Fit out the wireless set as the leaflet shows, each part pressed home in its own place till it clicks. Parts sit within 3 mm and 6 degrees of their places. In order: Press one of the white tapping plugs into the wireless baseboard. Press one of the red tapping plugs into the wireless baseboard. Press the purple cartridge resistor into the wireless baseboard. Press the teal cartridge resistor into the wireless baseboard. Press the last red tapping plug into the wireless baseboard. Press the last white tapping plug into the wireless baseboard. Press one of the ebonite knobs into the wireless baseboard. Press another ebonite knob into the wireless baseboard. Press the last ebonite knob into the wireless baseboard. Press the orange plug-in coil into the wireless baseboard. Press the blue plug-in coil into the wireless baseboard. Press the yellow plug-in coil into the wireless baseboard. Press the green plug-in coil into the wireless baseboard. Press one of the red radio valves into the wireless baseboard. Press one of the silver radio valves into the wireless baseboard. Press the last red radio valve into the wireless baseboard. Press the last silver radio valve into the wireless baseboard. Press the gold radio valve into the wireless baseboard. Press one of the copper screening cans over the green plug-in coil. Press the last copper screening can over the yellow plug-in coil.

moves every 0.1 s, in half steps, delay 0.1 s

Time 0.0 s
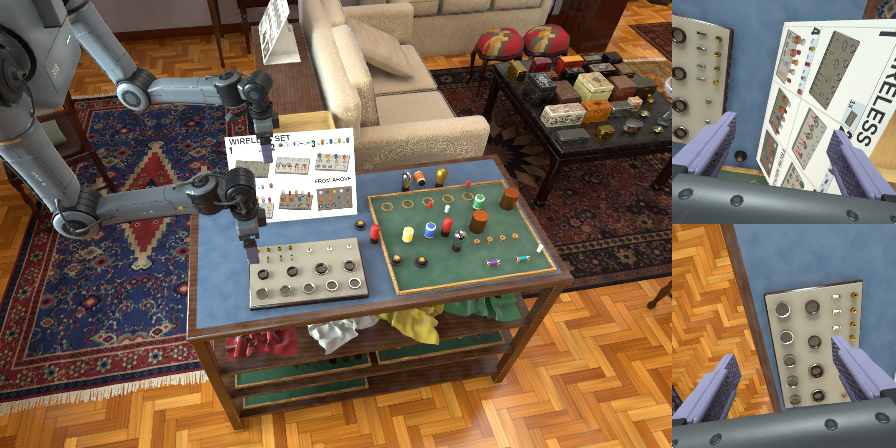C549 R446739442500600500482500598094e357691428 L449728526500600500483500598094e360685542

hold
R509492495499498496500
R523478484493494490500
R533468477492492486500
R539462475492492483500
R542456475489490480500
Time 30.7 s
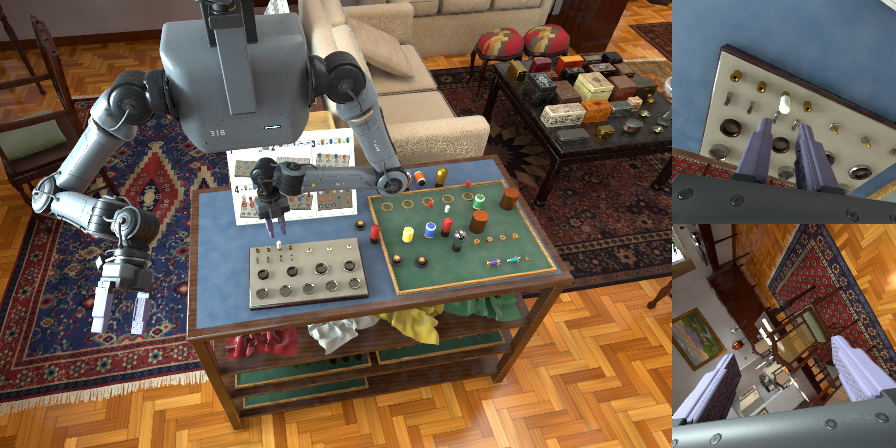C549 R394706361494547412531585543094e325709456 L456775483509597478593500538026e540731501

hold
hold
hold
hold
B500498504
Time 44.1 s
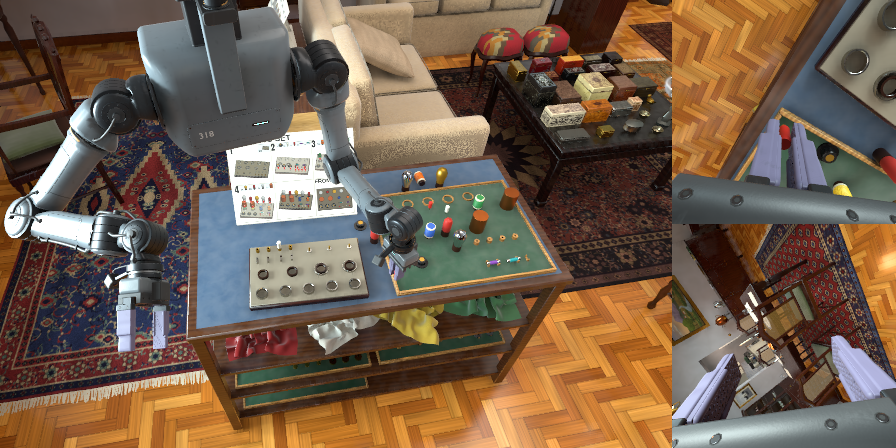C549 R409706352509547412523585548094e323703433 L541770440500600500449500586012e504736519

L394504494500510500500
L394504503500510503500
L395504513500512503500
L396504520500512500500
L397506530500510500500
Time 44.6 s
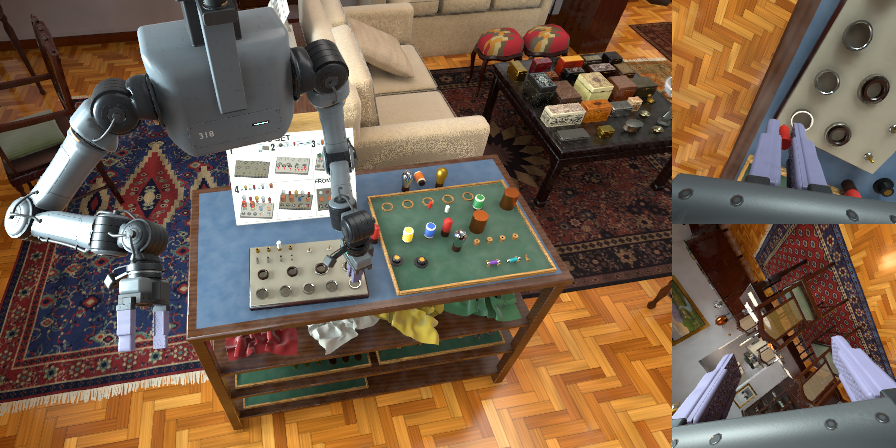C549 R409706352509547412523585548094e323703433 L509771441500600500459500591012e504735529

L401506537500512503500
L405504547500512503500
L409504554500512500500
L415506565500514500500
L422506572501514501500
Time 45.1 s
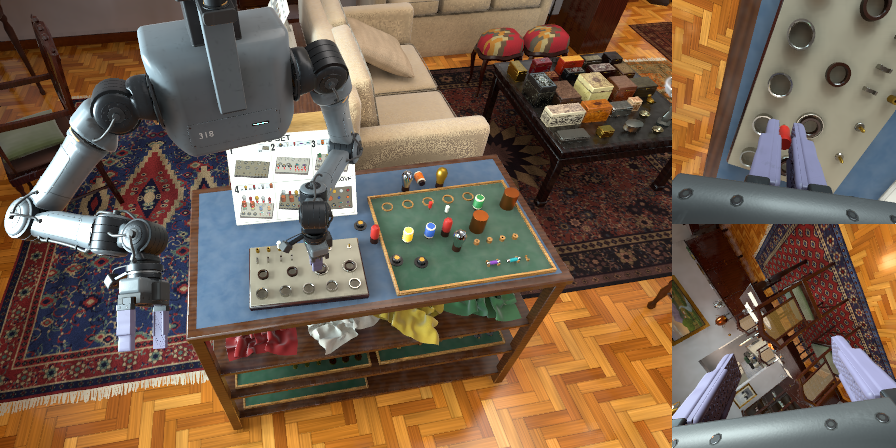C549 R409706352509547412523585548094e323703433 L484772452500600500468500595012e509732537

L432508582501514501500
L441512587500514500500
L455520587500514500500
L468526581501514501500
L480536564501512501500
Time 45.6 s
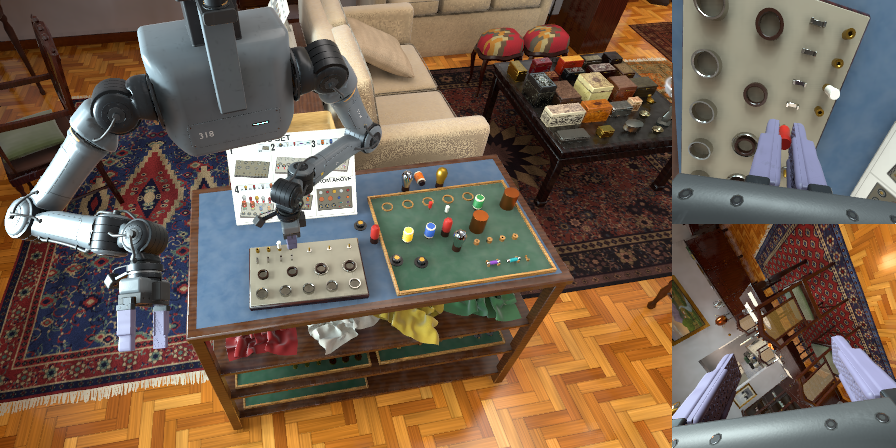C549 R409706352509547412523585548094e323703433 L467775474500600499481501598012e524725544

L490540545501508501500
L498536521
L498528507499502501500
L500516500
hold
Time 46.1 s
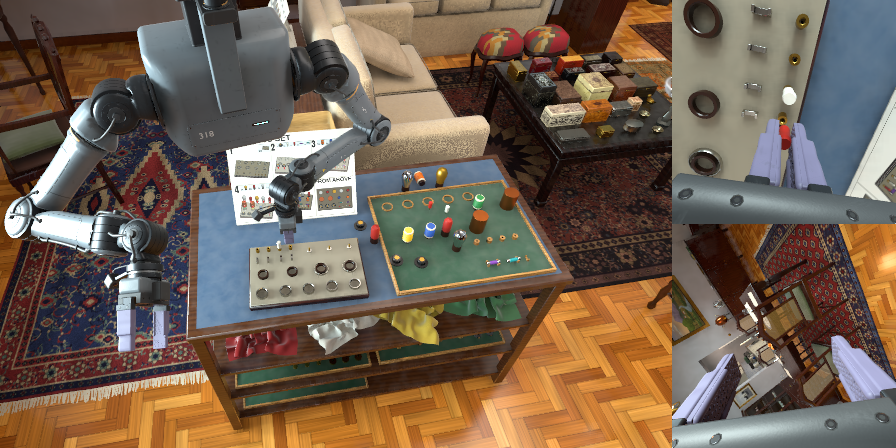C549 R409706352509547412523585548094e323703433 L464785485499600500487500599012e529721547

hold
hold
L500506500
L501510499
L501512499
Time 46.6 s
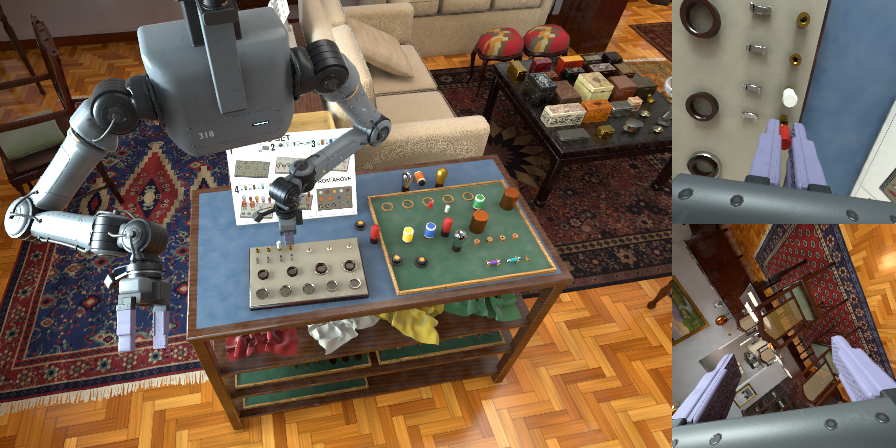C549 R409706352509547412523585548094e323703433 L464786485499600500488500599012e529721548

L500514500
L500516500
L500516500
L500520500
L500522500
